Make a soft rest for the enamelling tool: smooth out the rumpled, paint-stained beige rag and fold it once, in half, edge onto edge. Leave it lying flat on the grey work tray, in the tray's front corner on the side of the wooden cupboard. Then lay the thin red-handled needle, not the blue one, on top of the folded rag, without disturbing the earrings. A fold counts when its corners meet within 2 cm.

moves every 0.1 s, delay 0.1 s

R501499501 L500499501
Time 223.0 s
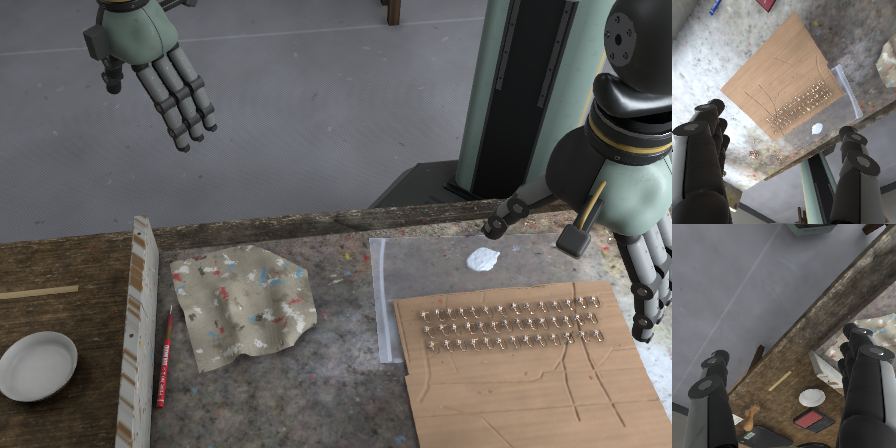C549 R445635415500600501578500437126t500425645i523574647m500574647r477574647e460546487 L552617337499600500422500562126t500576645i523426647m500426647r477426647e614537380

Li500498499r500498499
R500499501 Li500490495r500490495
Li500486493r500486493
Li500480489r500480489
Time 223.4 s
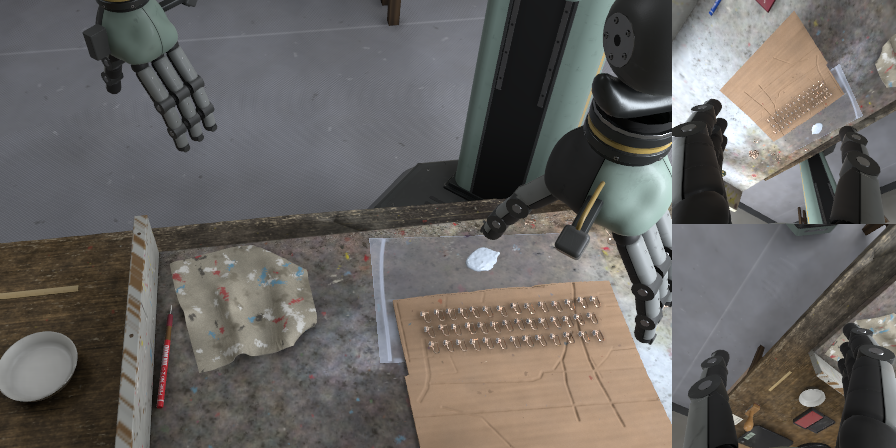C549 R445635415500600501578500437126t500425645i523574647m500574647r477574647e460546487 L552617337500600500422500562126t500576645i523418643m500426647r477418643e614537380

Li500485491r500485491
Li500487491r500487491
Li500491493r500491493
hold
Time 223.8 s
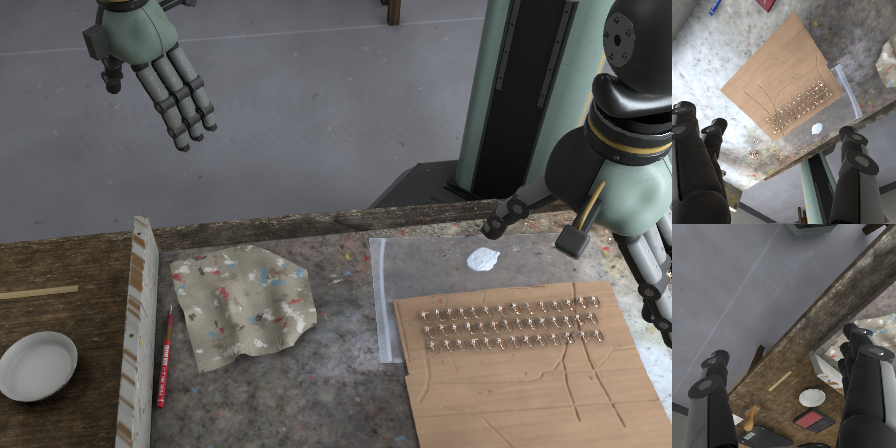C549 R445635415500600501578500437126t500425645i523574647m500574647r477574647e460546487 L552617337500600500422500562126t500576645i523400632m500426647r477400632e614537380

hold
Ri500503499r500503499
Ri500511495r500511495
Ri500517491r500517491
Ri500521487r500521487
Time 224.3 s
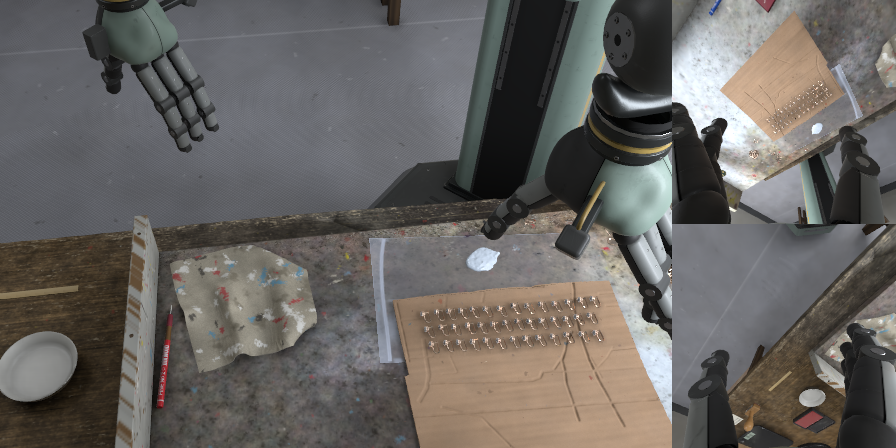C549 R445635415500600501578500437126t500425645i523583643m500574647r477583643e460546486 L552617337499600500422500562126t500576645i523398630m500426647r477398630e614537380

Ri500517489r500517489
Ri500511492r500511492
Ri500507494r500507494
hold
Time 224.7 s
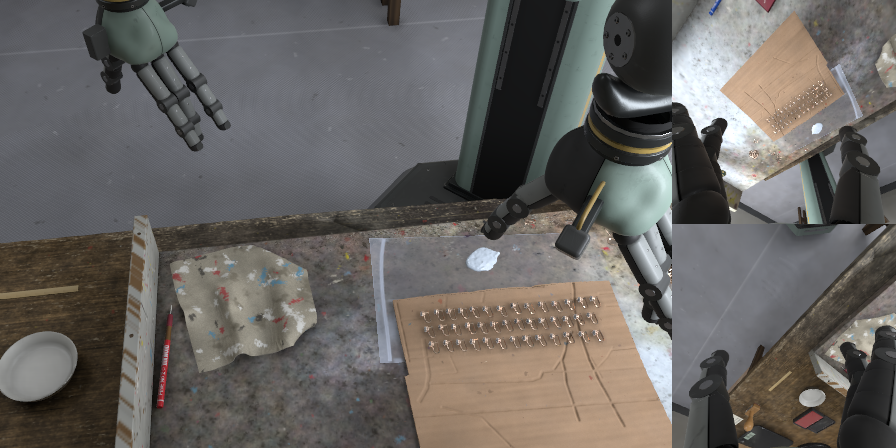C549 R445635415500600501578500437126t500424645i523600631m500574647r477600631e460546486 L552617337499600500422500562126t500576645i523398630m500426647r477398630e614537380

hold
R503500496502492501500t500504500m500496500 L495500504502492501500t500496500m500504500e494500501
R506500488504480503500t500507500m500493500 L487501509504481503500t500493500m500507500e491501500
R509500483506472505500t500510500m500490500 L482502511506474504500t500490500m500510500
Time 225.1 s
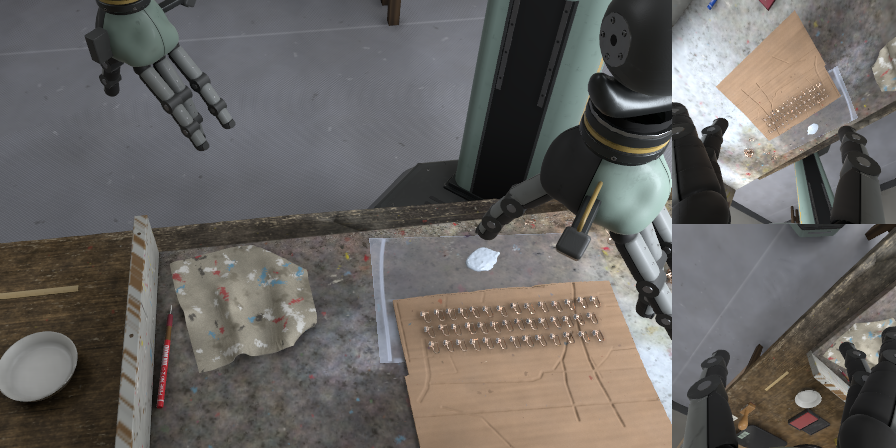C549 R446635412498600503586503449124t500428645i523602629m500569647r477602629e464546482 L549617339497600502414496551124t500572645i523398630m500430647r477398630e613537380

R509500482507470506500t500511500m500490500 L481504512507471504500t500490500m500510500
R509500482507471505500t500509500m500490500 L481505512507471504500t500491500m500511500
R509501482507470505500t500508499m500490499 L479505512507471505500t500492500m500511500
R509501483507470505500t500506499m500489499 L479505513507471505500t500494500m500511500
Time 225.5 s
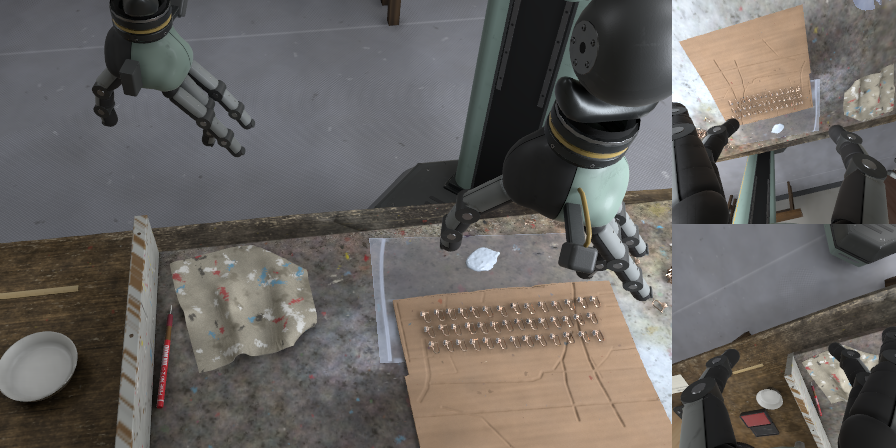C549 R449635404487599511599514493100t500439645i523602629m500557647r477602629e476545468 L540619344488599510401487509100t500561646i523398630m500443647r477398630e612542376

R509501483506470505500t500506500m500489500 L481506513507472505500t500494499m500511500
R509501483506470505500t500507500m500489500 L480506513507472504500t500494499m500511500
R508501483506471505500t500508500m500489500 L480506513507471504500t500493499m500511500
R508501483507470505500t500509500m500489500e520511482 L480507513507471505500t500492500m500511500
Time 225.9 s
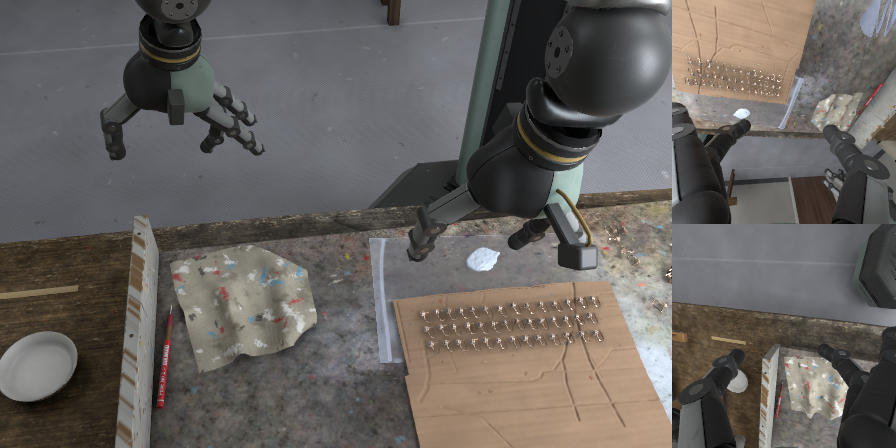C549 R452636395475596512591519538080t500446645i523602629m500544646r477602629e488545459 L531622349477596514408483466080t500554645i523398630m500456647r477398630e615550372

R508501484507470505500t500509500m500488500e517512484 L480508513507471505500t500491500m500512500
R509502484507470505500t500509500m500488500e514511488 L480508513507471504500t500491500m500512500
R508502485506470505500t500509500m500489500e512508490 L480508513507471504500t500491500m500510500
R507501486506470505500t500509500m500495500e508507493 L481508513507471505500t500491500m500505500
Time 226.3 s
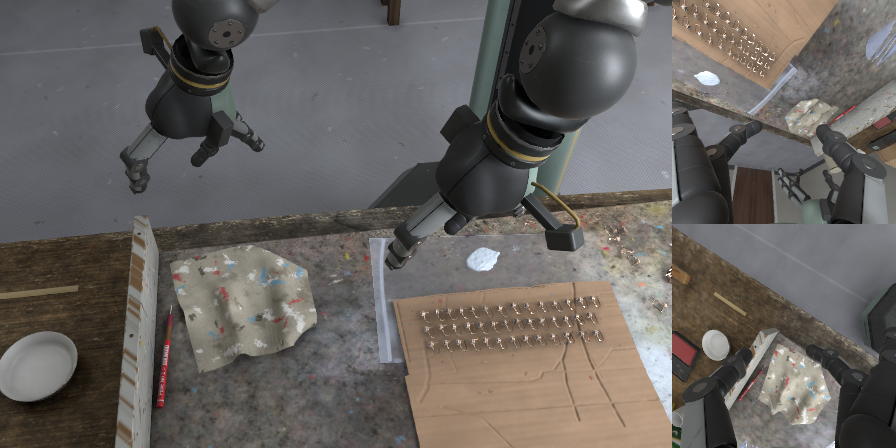C549 R455637388464593509563518575057t500456645i523602629m500530647r477602629e494549454 L522626354465593511432483428057t500545645i523398630m500470647r477398630e619557369

R507501486506470505500t500509500m500496500e505507494 L482509513507471505500t500491500m500504500
R508502486507470505500t500510500e503507495 L482510512507471505500t500490500
R507503486507470505500t500511500e501507496 L481511512507471504500t500489500
R507503484506470505500t500503499i500500501m500494499r500500501e499508496 L480514514507471504500t500497499m500506498
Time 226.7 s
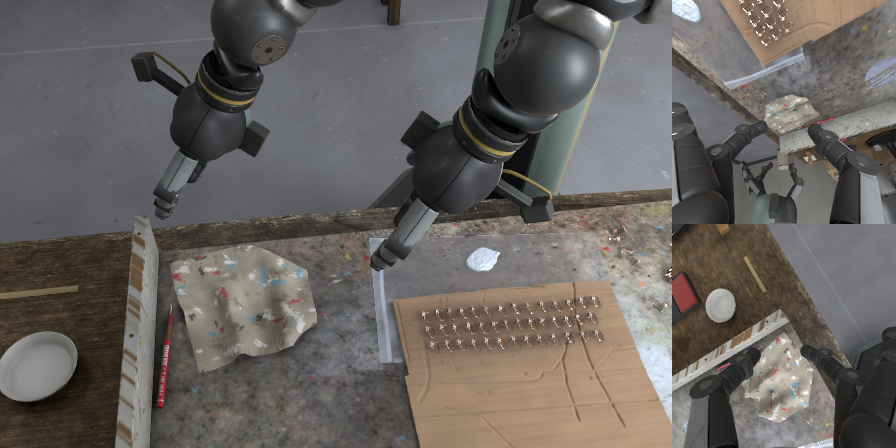C549 R458638380455589500522511597043t500466645i523602629m500527646r477602629e495550452 L514631358456590504470489405043t500535645i523398630m500473647r477398630e619564367

R508504483506470505500t500510497i500497503m500483495r500497503e499509496 L478517515507471505500t500490498i500502502m500517495r500502502
R509505482506473504500t500503499i500500501m500501500r500500501e501512495 L477519515506474505500t500498500i500500499m500499500r500500499
R510507480505476503500t500503500e504515492 L476522516506477503500t500498500m500498501
R508513480503483503500t500500501i500501499r500501499e506521489 L476524515504484502500t500499501i500498498m500491503r500498498
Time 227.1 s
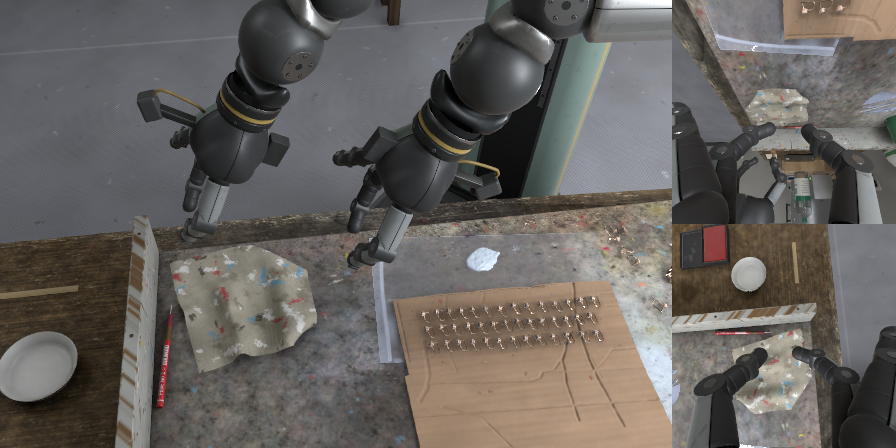C549 R462640371452587489481502598033t500472644i523602630m500522646r477602630e495554451 L504640365451587494510499400033t500530645i523400632m500479646r477400632e613570366

R507521483501492501500i500501499r500501499e508528486 L479525512501493501500i500498498m500495501r500498498
R507528485500498500500e510538484 L482528511500498501500
R506529487e513539485 L484528510
R505522491e512531489 L488520508
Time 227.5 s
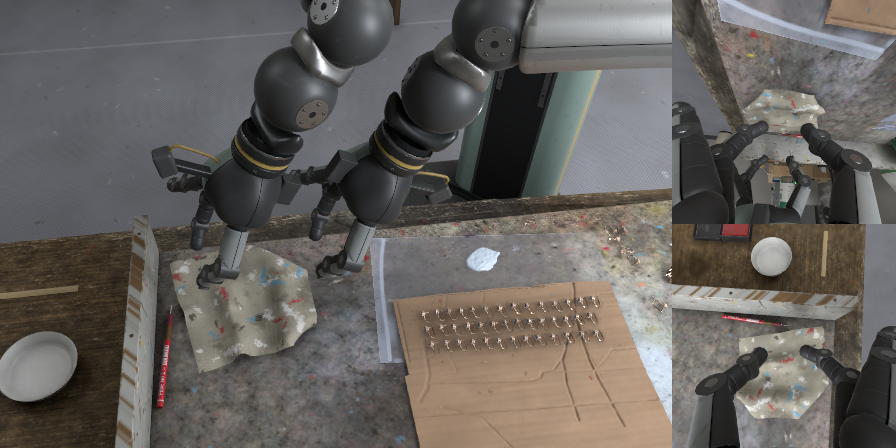C549 R465652364452587487474500597037t500471645i523601630m500526646r477601630e499568445 L496652369451587492516500401037t500529645i523401633m500474647r477401633e604577367

R502508497 L495507505i500497498r500497498
L499500503
Li500496496r500496496
hold
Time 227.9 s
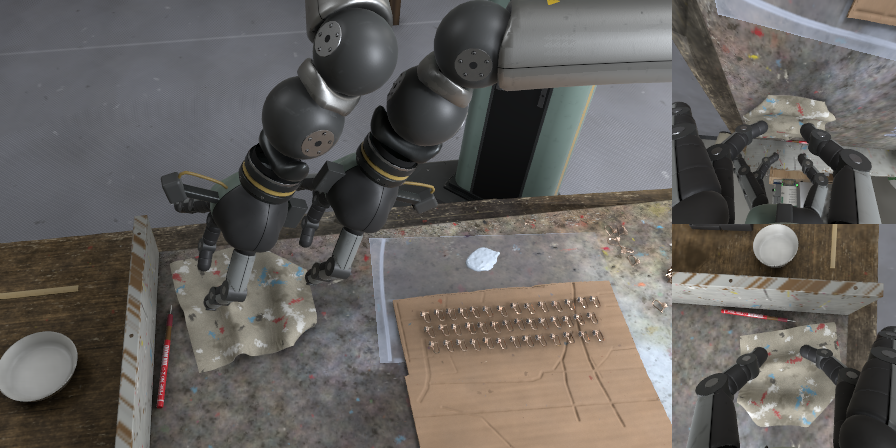C549 R465654363452587487474501597037t500471645i523601630m500526646r477601630e500571444 L494654370451587492516500401037t500528645i523399631m500474647r477399631e602578367

Li500498498r500498498
hold
R499499503 L500498502
R499499504
hold
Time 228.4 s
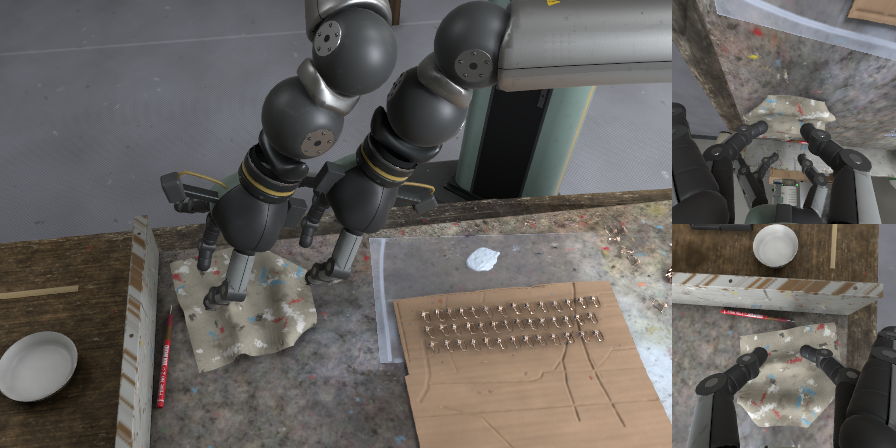C549 R465654363452587487474501597037t500471645i523601630m500526646r477601630e500570444 L494654370451587492516500401037t500528645i523397629m500474647r477397629e602578367

hold
R499500501 L500500501
R494507501 L497507499
R489515501 L493516498500501500500
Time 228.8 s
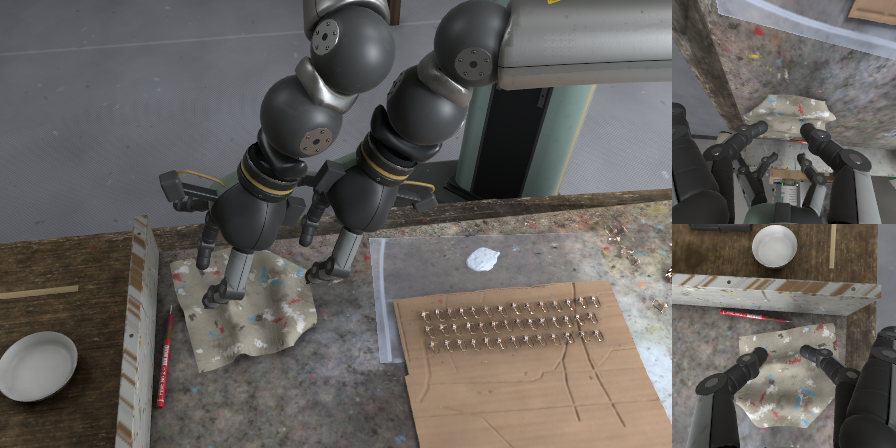C549 R464654363452587487474501597037t500471645i523601630m500526646r477601630e500572444 L494654370450587492516500401037t500528645i523397629m500474647r477397629e602578367

R488519501 L493521498500502500500
R492520501500499500500e498523498 L495521499
R496516501e500519498 L498516500500501500500
R499512502e502514498 L500512501
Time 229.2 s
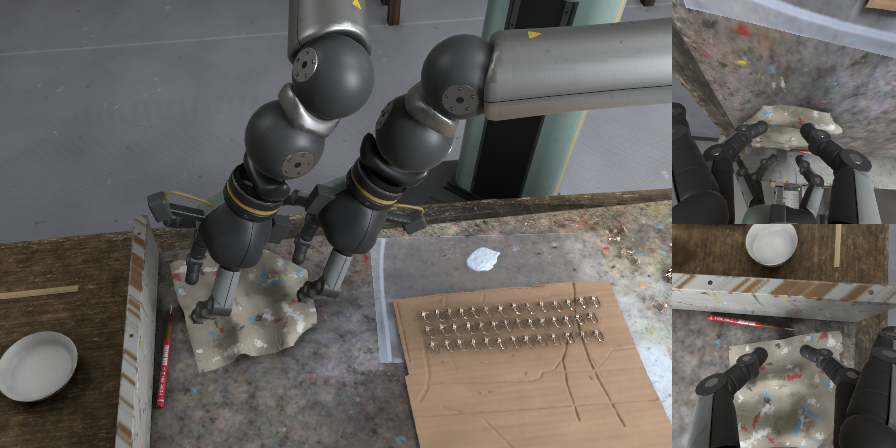C549 R460663363452587487473500596037t500472645i523601630m500526646r477601630e498579443 L491663369451587493514500401037t500528645i523397629m500474647r477397629e599583367

R501507502e504511498 L500508501
R501506502e502511498 L500506501
R500504502 L500506501
hold
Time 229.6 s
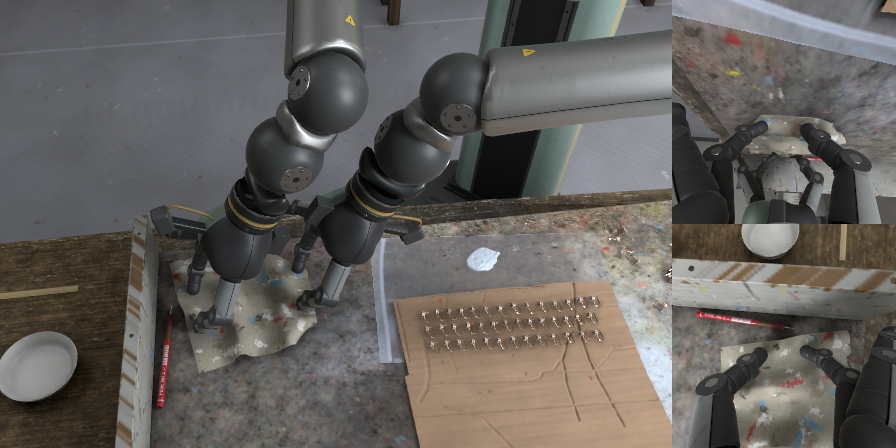C549 R460666363452587486473501596037t500472645i523601630m500526646r477601630e499581443 L491665369450586493514500401037t500528645i523397629m500473647r477397629e599584367

hold
R499502502
R499503502m500501501
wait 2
Rt500503500m500498500 L500505502t500497500m500504500
Rt500505500m500496500 L500504502t500496500m500505500
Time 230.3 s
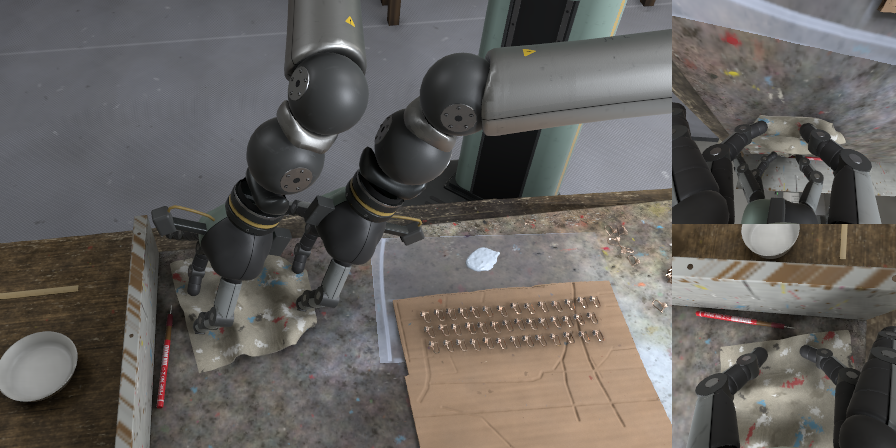C549 R460666363452587486473501596037t500472645i523601630m500526646r477601630e499582443 L491665369450586493514500401036t500528645i523397629m500473647r477397629e599584367

hold
Rm500496500 Lt500495500m500505500
Rt500505500m500496500 Lm500505500
Rm500496500 Lt500495500m500505500
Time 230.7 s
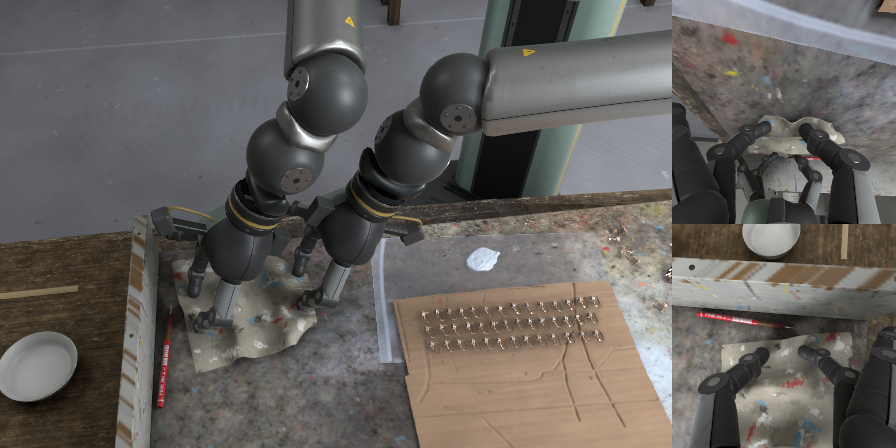C549 R460666362452587486473501596031t500474645i523601630m500523646r477601630e499581443 L491665368450586492514499401029t500526645i523397629m500479646r477397629e599584367

Rt500505500m500496500 Lt500495500m500505500
Rt500505500m500496500 Lt500495500m500505500
Rt500505500m500496501 Lt500495500m500505500
Rt500506500m500496501 Lt500494500m500505500
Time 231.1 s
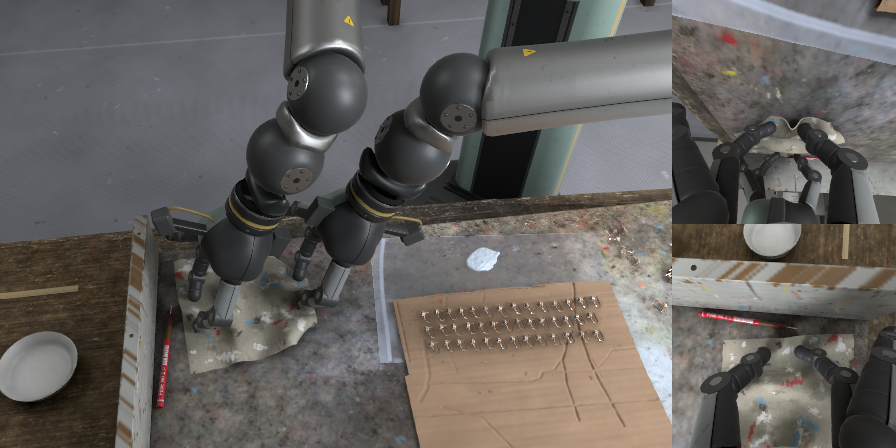C549 R460666362452587485473501596025t500476645i523601630m500519646r477601630e498581443 L491665368450586492514499401022t500525645i523397629m500485647r477397629e599584367

Rm500495500 Lm500505500
Rt500506500m500495500 Lt500494499m500505500
Rt500506500m500494500 Lt500493499m500505500
Rt500506499m500495500 Lm500505500
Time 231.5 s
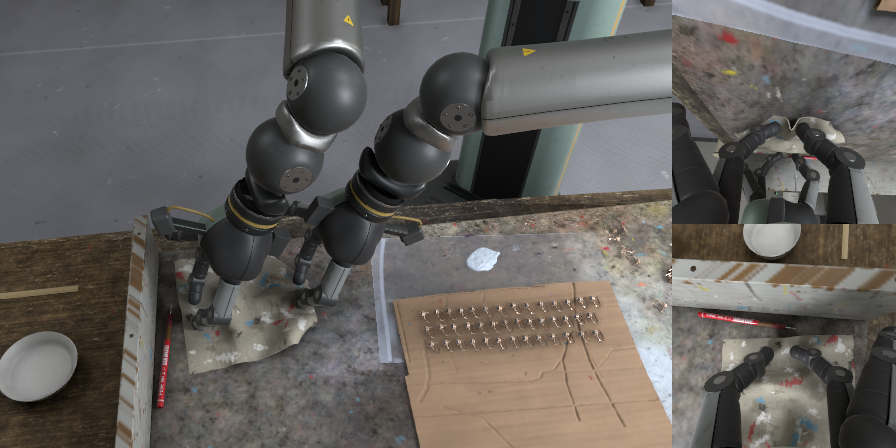C549 R460666362452586485473501596016t500479646i523601630m500513647r477601630e498581443 L491665368450586492514499401014t500522645i523397629m500490647r477397629e599584367

Rt500507499i500501499m500494500r500501499 Lm500505500
Rt500507499m500494500 Lt500494500m500505500
Rm500494500 Lm500505500
Rt500506500m500494500 Lt500494500m500505500
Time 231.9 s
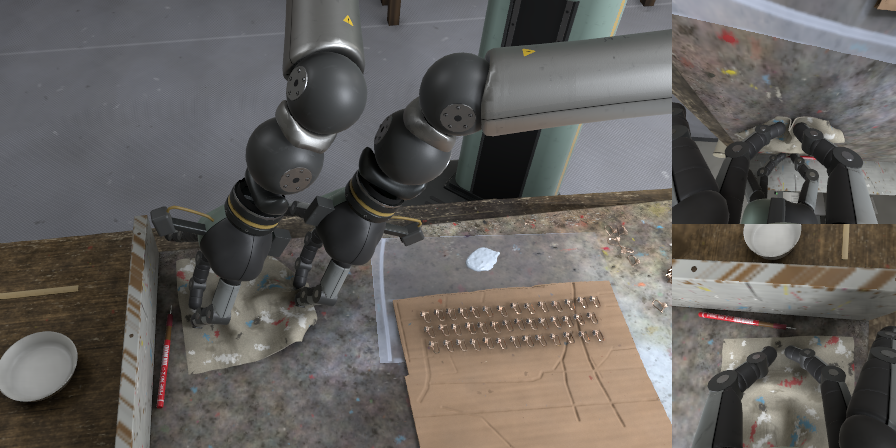C549 R460666362452586485473501596005t500484645i523601631m500507647r477601631e498581443 L491665368450586492514499401006t500519646i523397629m500496647r477397629e599584367

Rt500506500m500494500 Lt500493499m500504500
Rt500506500 Lt500493499
Rt500507499m500497499 Lt500493499
Rt500507499 Lt500493499
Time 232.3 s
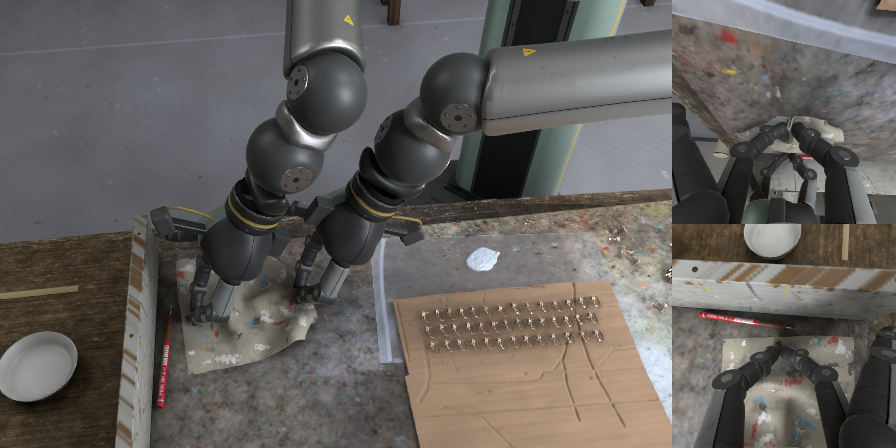C549 R460666362452586485473502596000t500487646i523601631m500502647r477601631e498581443 L491665368450586492514499401001t500517646i523397629m500498648r477397629e599584367

Rt500508499 Lt500493499
Lt500492499
R499501504t500508499
R499496504t500508498m500497499 Lt500492499
R499494504t500508498 Lt500491499
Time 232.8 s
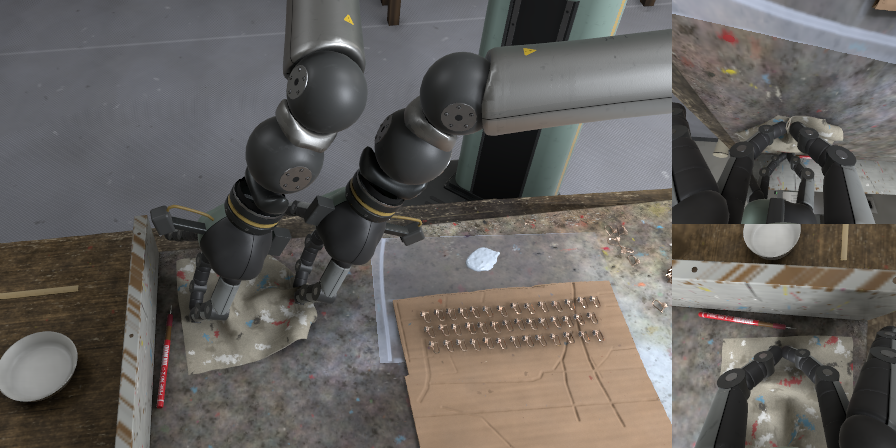C549 R460665363452587486473501596000t500491646i523601631m500505648r477601631e498581443 L491665368450586492514499401001t500515647i523397629m500497648r477397629e599584367

Rt500509496m500488494 Lt500495498m500505498
Rt500517492i500499501m500475486r500499501 Lt500486494i500503503m500518491r500503503
Rt500524486i500495504m500464476r500495504 Lt500478489i500506505m500530481r500506505
Rt500502499i500494505m500500499r500494505 Lt500472485i500506505m500536474r500506505
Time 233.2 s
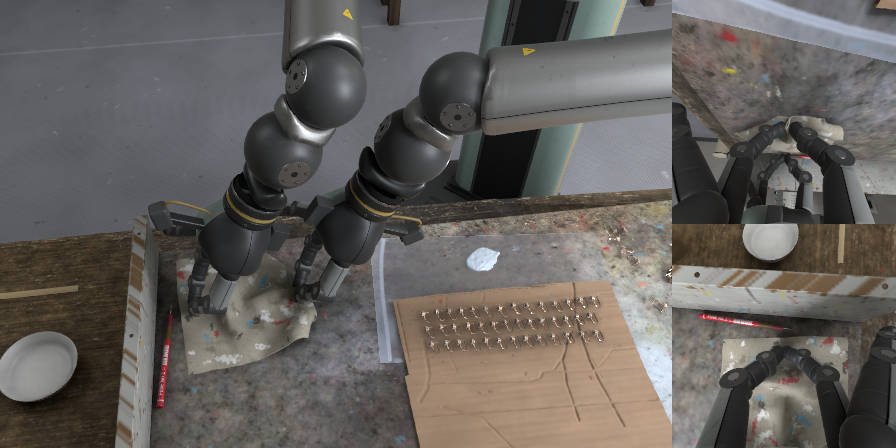C549 R460664363452587486473500596000t500493646i523599632m500504648r477599632e498580443 L491665368450586492514499401000t500514646i523400631m500497648r477400631e599584367

Ri500499501m500500499r500499501 Li500506505r500506505
Ri500502498r500502498 Lt500473486i500506505r500506505
R501499501t500510496m500486493 Li500507505r500507505
Rt500510495i500494504m500484492r500494504 Li500507505r500507505
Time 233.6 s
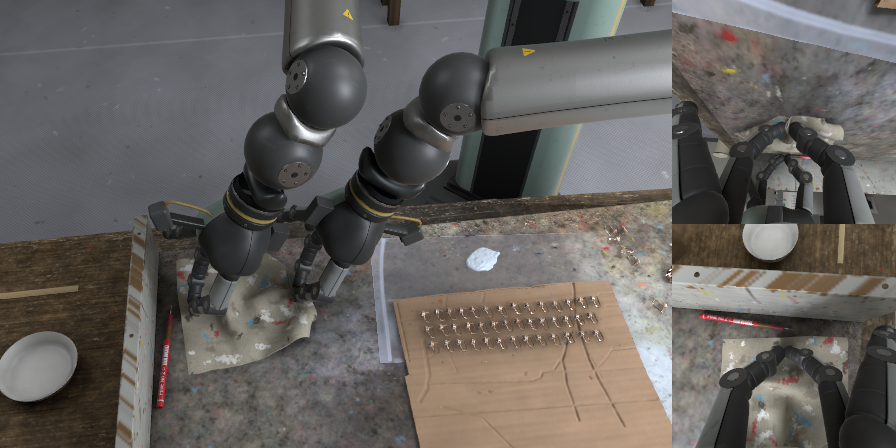C549 R460664363452587486473500596000t500493646i523596635m500506648r477596635e498580443 L491665368450586492514499401000t500514646i523407637m500497648r477407637e599584367

Rt500507497i500491506m500489495r500491506 Li500506504r500506504
Rt500502499i500497502m500496498r500497502 Li500506503r500506503
Ri500506496r500506496 Li500504503r500504502
Ri500511492r500511492 Li500505503r500504502
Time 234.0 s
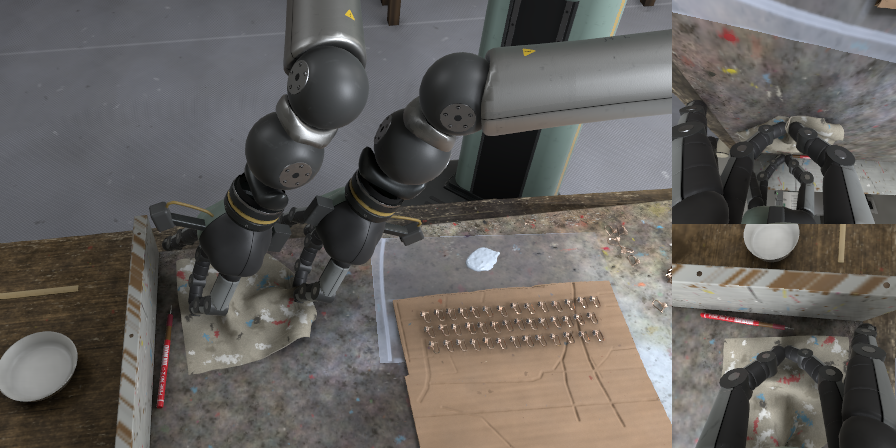C549 R460664363452587486473500596000t500493645i523587641m500507648r477587641e499580443 L491665368450586493514500401000t500514646i523411640m500497648r477415642e599584367

Rt500502498i500511492r500511492 Lr500505503
Li500502501
Rt500503498m500494497 Li500503501
Ri500502498r500502498 L501505503i500504502r500501500
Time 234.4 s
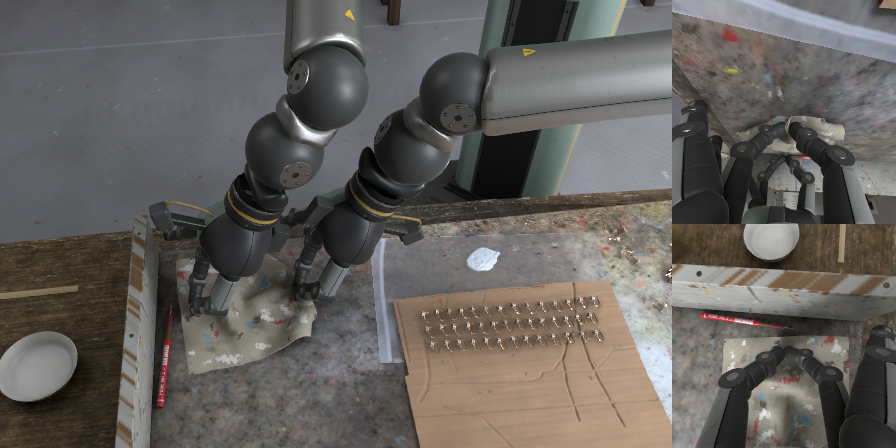C549 R460664363452587486473500596000t500492645i523597634m500506647r477597634e499580443 L491665368450586493514500401000t500514646i523412640m500497648r477419644e599584367

R500497502t500498499i500501499m500500498r500501499 L501501502i500505503
R499493502t500487500i500503497m500512500r500503497 L501497502i500507504
R499491502t500480500i500505496m500521500r500505496 L500493501i500506503r500502501
R500491502t500481500 L500489500i500504502r500503501
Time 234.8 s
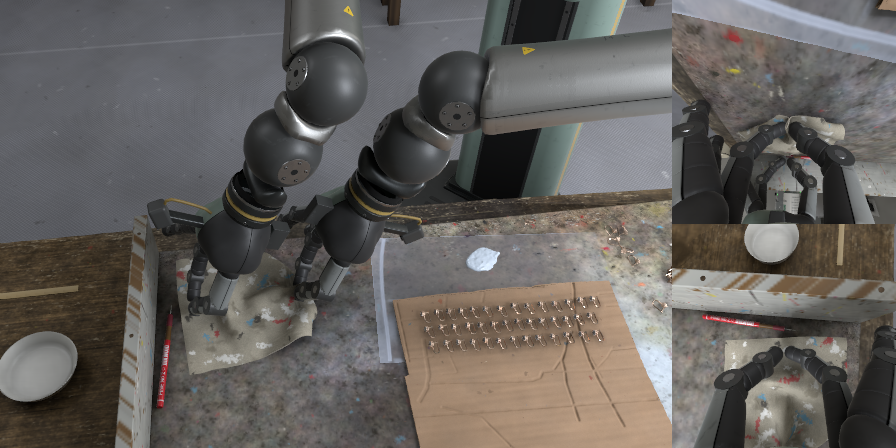C549 R460662363452587487473500596014t500484645i523600632m500515647r477600632e498579443 L491664369450587494514500401000t500514646i523417643m500497648r477420644e599583367

R500491501t500487500 L500487500t500475487i500503502m500533477
R499491501i500501499r500501499 L500487500t500481491i500504502m500525485r500503501
R499491502 L499488499t500485494i500503501m500519490
R499492502t500499500 L500490499i500501500
